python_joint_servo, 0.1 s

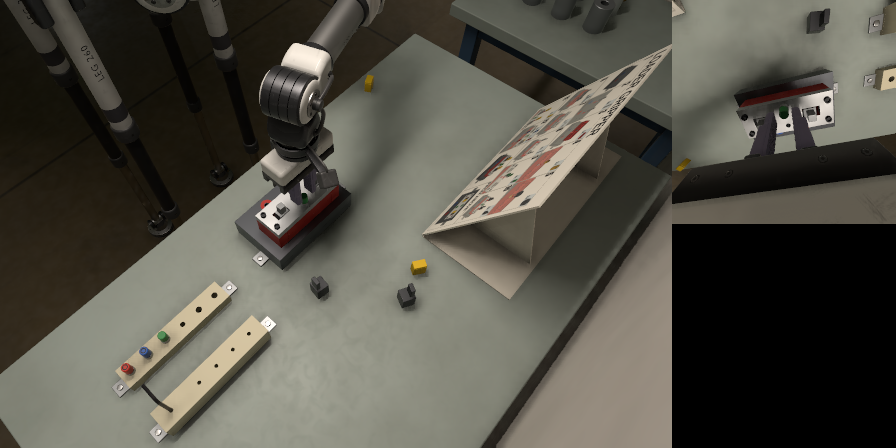R joints -48 94 85 119 84 93 109, 653 -88 127, 0 0 -100, -1 -100 0, 22. Torso joints 671. Base. Camera 1019 -389 823, -35 36 -87, 74 67 -2
arm.servo_j([-0.831, 1.641, 1.480, 2.077, 1.464, 1.619, 1.895])
arm.gripper.move(0.022)
torso.move(0.671)
base.move(0.000, 0.000, 0.000)

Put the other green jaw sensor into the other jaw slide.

arm.servo_j([-0.803, 1.661, 1.455, 2.063, 1.435, 1.634, 1.877])
arm.gripper.move(0.028)
